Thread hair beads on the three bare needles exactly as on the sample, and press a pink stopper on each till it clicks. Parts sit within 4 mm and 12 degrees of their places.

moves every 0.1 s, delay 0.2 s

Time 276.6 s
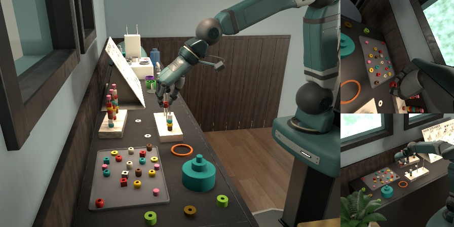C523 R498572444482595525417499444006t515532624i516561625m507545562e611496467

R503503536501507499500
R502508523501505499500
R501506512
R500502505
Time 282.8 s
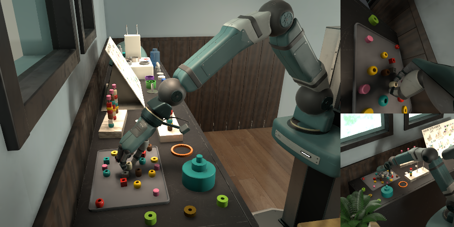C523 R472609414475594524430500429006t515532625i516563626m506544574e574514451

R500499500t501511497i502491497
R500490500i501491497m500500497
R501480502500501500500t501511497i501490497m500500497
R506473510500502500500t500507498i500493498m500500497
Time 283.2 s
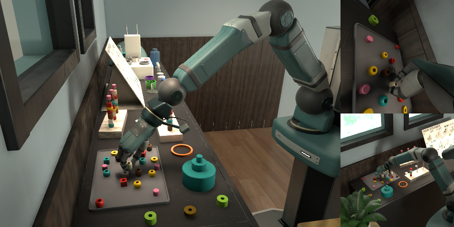C523 R472609413475594524430500429005t515533624i516561625m506544572e574514451

R512470520500503500500t500504499i500496499m500500497
R516468528500504500500m500500497
R518469532500505500500t501505499i501495499m500500497
R519469534500505500500
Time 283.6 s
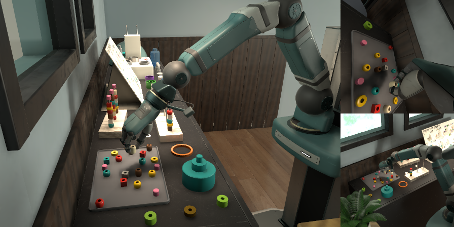C523 R476597419476594524428499431005t515533624i515561625m507544568e581509455

R520469536500505499500t501507498i501494498
R520469537501506499500t501508498i501493498m500500499
R520469537500506499500t501509497i501492497m500501498
R520472538500506500500t501510497i501491497
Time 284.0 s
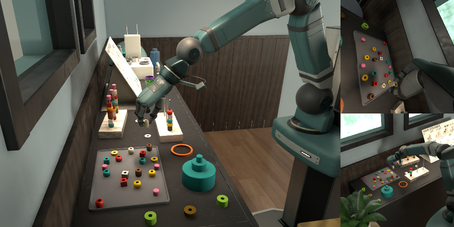C523 R485583434478594526423499437005t515533624i516561625m507544566e594501462

R521476540500507500500t501511497i501490497m500501498
R522483541500508499500t501510497
R522490540501508499500
R516499532501506499500
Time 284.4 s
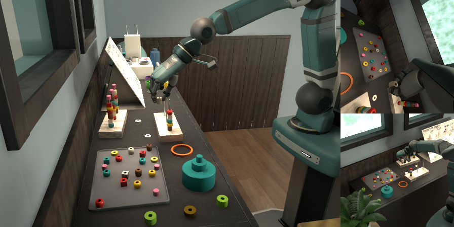C523 R494572450480594528416499445005t515534624i515561625m507545563e609496468

R510506521501504500500
R504506511t501508498i502491498
R501503504t501505499i501495499
Rt500504499m500499501
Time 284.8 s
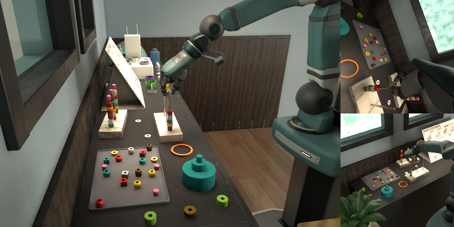C523 R501572461483594530413499452005t515534624i515561625m507545563e617495470

Ri500496499m500499502
Rm500499503
R500502501
R501505502
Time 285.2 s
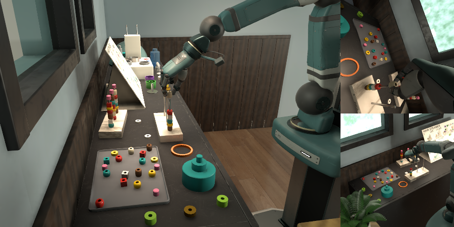C523 R501572462483594530412500452005t515533624i516562626m507544564e617495470

R501507502
R500509501
R500512500
R500515500
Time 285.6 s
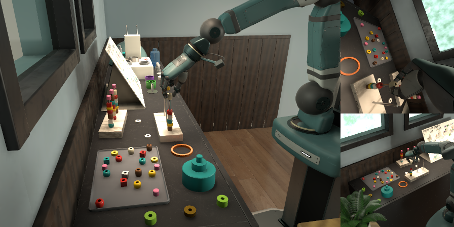C523 R501574463483594530412500452005t515533624i515562626m507544566e617495470

R500517500
R500517500t501503499
R500511500t500501500i500499500
R500504500500500499500t500499500i500501500
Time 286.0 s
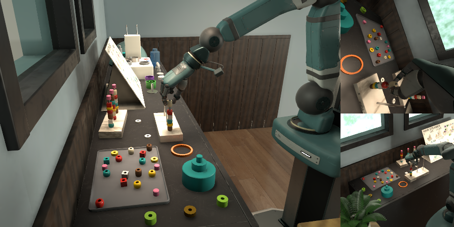C523 R501581463483594530412500452005t515533624i515562626m507544566e615495470

Rt500497500i500503500
Rt500496500i500505500
Rt500496500
Ri500502500m500499503
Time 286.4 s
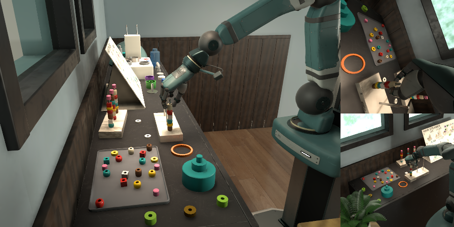C523 R501583463484594530412500452009t515531624i515564626m507544566e613496470

Rm500498504
Rm500498504
Rm500499503
hold
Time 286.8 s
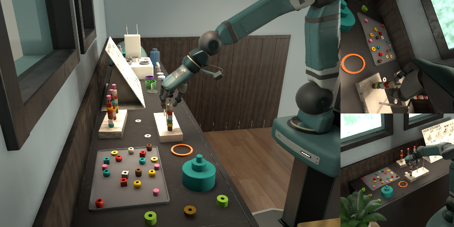C523 R501583463484594530412500452013t515527624i515567626m507542569e613496470

Rm500501502
hold
R500498500
R500487500m499501502
R499476498499500500500
R494473487498499499500
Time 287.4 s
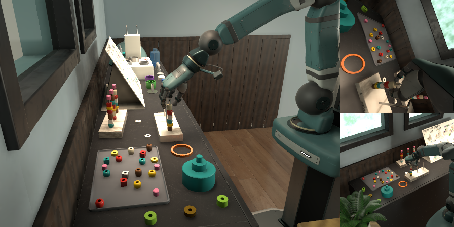C523 R501582463484594530412501452013t515527624i515567626m507543573e613496470

R487477474497498499500t501502500i500497500
R481487463496497498500t501506499i500493499m500500499
R478496456495497497500t500501500i499498500m500500501
R477503452495498497500m500500501
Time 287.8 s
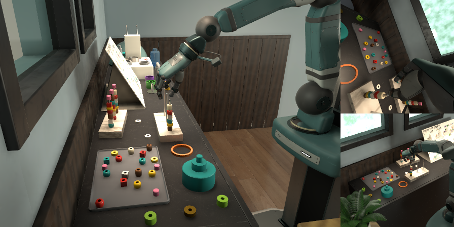C523 R497572455484595527413500450011t515528624i516566626m506543574e614495469

R477507451495498498500i500502500
R478510452495498498500
R478515452495499497500
R478518453495500498500
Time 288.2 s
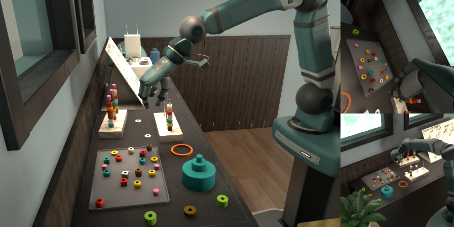C523 R487573435488597520415500447010t515529624i515564626m506543575e601498465

R479520454495500498500
R480520455495500498500
R479520454495501498500
R478520454495501498500
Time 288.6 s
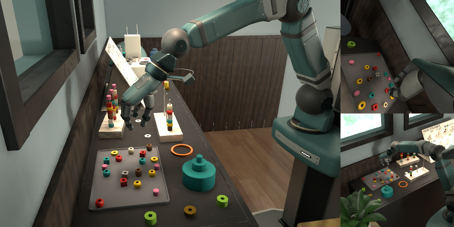C523 R478581415493599513415501447010t515529624i516564625m506543575e586505457

R478521455495502498500
R479520455495502498500
R479520456495502498500
R480521459495502499500
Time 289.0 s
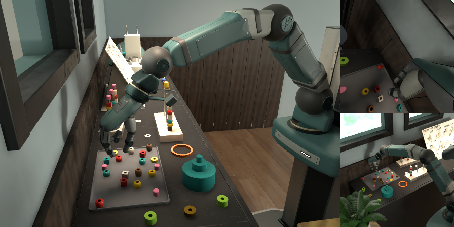C523 R468590395497600507414501449010t515529624i516564625m506543575e573517447

R483522464496502499500
R489521476497501499500
R494519488498501500500
R498511495
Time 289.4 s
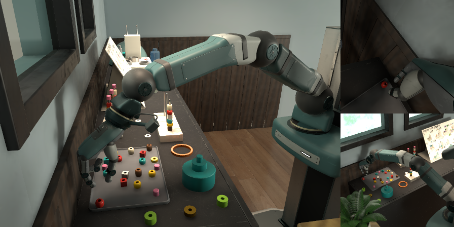C523 R461599378501600501413501452010t515529624i516564625m506543575e562533437

hold
hold
hold
hold
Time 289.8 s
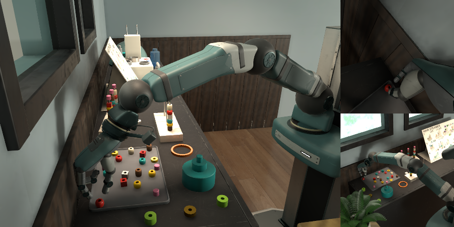C523 R460603376500600500412500452010t515529624i516564625m506543575e560538435

R500506500
R500512500
R500513500
R501509500
R503505501
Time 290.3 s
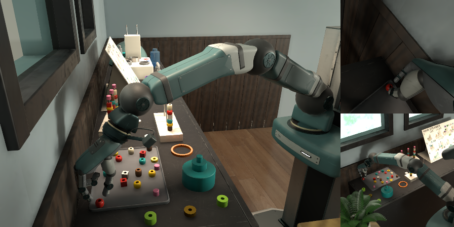C523 R460606376500600500412500452010t515529624i516564625m506543575e560538435

R504502502
R505499503
R504499503t500498500i500502500
hold
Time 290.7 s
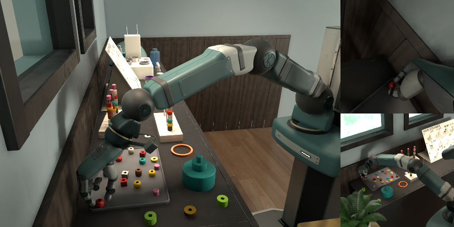C523 R461609376500600500412500452010t515529624i516564625m506543575e560538435

R499500500
R499499499
hold
hold
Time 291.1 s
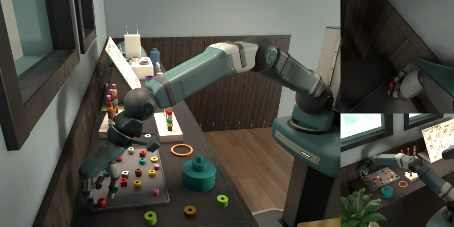C523 R461608377500600500412500452013t515527625i516566625m506543575e561536435

hold
R499503499
R497506499t500506500i500495500
R498505499
Rt500506500i500495500
